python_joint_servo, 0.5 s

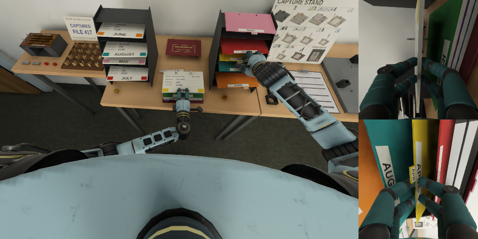R joints 27 53 -39 106 12 -48 54, 625 -289 170, 87 -2 -49, 49 -1 87, 0, tips 19 -7 131, 19 7 130, -19 7 130, -19 -7 131. L joints 12 10 -65 87 -72 -66 96, 500 8 75, 99 5 -10, -10 -2 -99, 0, tips 18 9 131, 19 -7 130, -19 -8 130, -19 8 131. Torso joints 699. Base. Head 4 67. Camera 111 2 615, 39 3 -92, 6 -100 0
right.servo_j([0.465, 0.923, -0.676, 1.855, 0.212, -0.844, 0.935])
right.gripper.move(0.000)
right.move_thumb(0.019, -0.007, 0.131)
right.move_index(0.019, 0.007, 0.130)
right.move_middle(-0.019, 0.007, 0.130)
right.move_ring(-0.019, -0.007, 0.131)
left.servo_j([0.206, 0.183, -1.143, 1.523, -1.253, -1.144, 1.679])
left.gripper.move(0.000)
left.move_thumb(0.018, 0.009, 0.131)
left.move_index(0.019, -0.007, 0.130)
left.move_middle(-0.019, -0.008, 0.130)
left.move_ring(-0.019, 0.008, 0.131)
torso.move(0.699)
base.move(0.000, 0.000, 0.000)
head.move(0.063, 1.166)

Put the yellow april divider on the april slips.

right.servo_j([0.469, 0.923, -0.677, 1.854, 0.220, -0.847, 0.931])
right.move_thumb(0.019, 0.010, 0.122)
right.move_index(0.019, -0.016, 0.116)
right.move_middle(-0.019, -0.016, 0.116)
right.move_ring(-0.019, 0.018, 0.115)
left.servo_j([0.185, 0.182, -1.087, 1.608, -1.076, -1.124, 1.512])
left.move_thumb(0.018, -0.005, 0.125)
left.move_index(0.019, 0.019, 0.114)
left.move_middle(-0.019, 0.019, 0.112)
left.move_ring(-0.019, -0.016, 0.118)
